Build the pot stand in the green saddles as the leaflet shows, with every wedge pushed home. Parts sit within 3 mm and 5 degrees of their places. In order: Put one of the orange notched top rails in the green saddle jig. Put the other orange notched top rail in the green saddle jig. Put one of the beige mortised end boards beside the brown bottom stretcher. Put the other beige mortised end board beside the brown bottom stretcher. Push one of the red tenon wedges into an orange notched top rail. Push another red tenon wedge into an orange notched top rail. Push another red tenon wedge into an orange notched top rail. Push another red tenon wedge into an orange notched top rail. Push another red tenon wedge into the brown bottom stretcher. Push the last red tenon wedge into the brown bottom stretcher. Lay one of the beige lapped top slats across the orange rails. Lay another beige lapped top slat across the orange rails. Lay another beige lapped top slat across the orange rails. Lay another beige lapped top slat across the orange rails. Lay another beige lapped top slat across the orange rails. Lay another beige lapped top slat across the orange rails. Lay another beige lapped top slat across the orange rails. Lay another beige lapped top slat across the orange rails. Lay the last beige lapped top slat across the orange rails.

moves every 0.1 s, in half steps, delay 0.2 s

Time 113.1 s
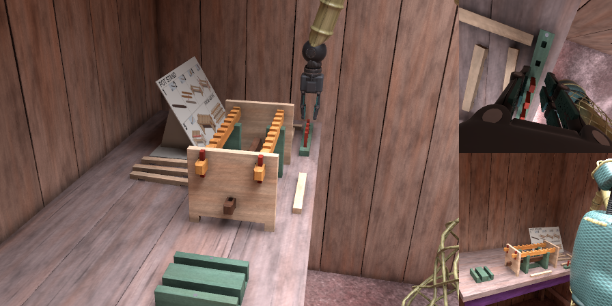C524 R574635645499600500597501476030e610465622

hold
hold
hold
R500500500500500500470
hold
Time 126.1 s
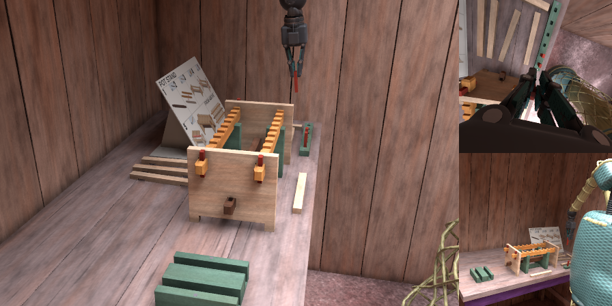C524 R550586609512599497597488477009e614436584

R450528439497500492500
R465522457
R484512478498500498500
hold
hold
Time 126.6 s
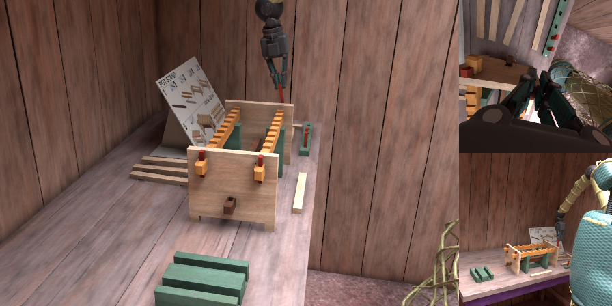C524 R538592595518598495595481477009e601442576

hold
hold
R500504496
R499508494
R499510494
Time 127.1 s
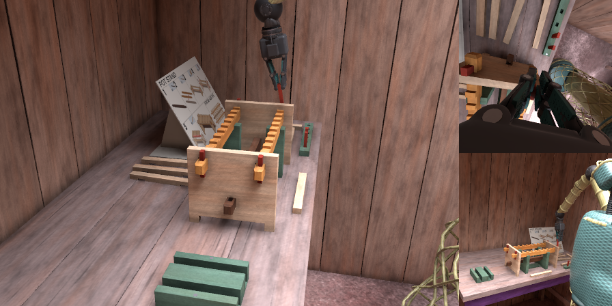C524 R538592595518598494595481477009e601443577

R499508494
R500508496
R500506498
R498506500
R496504500
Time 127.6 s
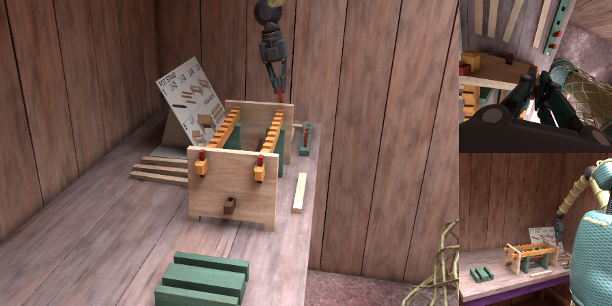C524 R538594594519598494595481477009e599444576

R494502501
R496502500503500506500
R504502498503500512500
R508500497506500516500
R510500497506502518500
